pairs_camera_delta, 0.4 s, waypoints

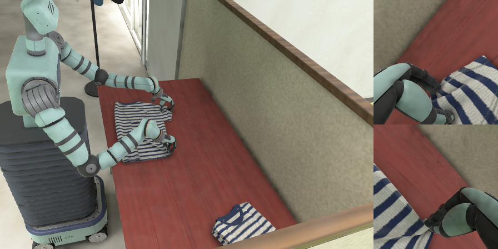R -88 123 1381, -3 75 66, 96 -16 23, 0, tips 7 38 103, 17 36 103, 3 43 107. L -122 -87 1655, -11 76 64, -95 10 -28, 39, tips 13 -13 105, 17 -66 106, 4 -64 105. Base. Camera 1818, 11 -76 -64

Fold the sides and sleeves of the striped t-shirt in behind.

R: position x=+0 y=+0 z=+0 thumb thumb_x=+7 thumb_y=+13 thumb_z=-5 index index_x=-1 index_y=-7 index_z=-4 middle middle_x=+1 middle_y=-9 middle_z=-5 | L: position x=-6 y=+3 z=+0 rotation rx=+0.0 ry=-0.3 rz=+0.3 grip=-16 thumb thumb_x=+0 thumb_y=-8 thumb_z=+0 index index_x=+0 index_y=+11 index_z=+0 middle middle_x=+0 middle_y=+8 middle_z=+0 | base forward=+0 left=+0 turn_left=+0.0
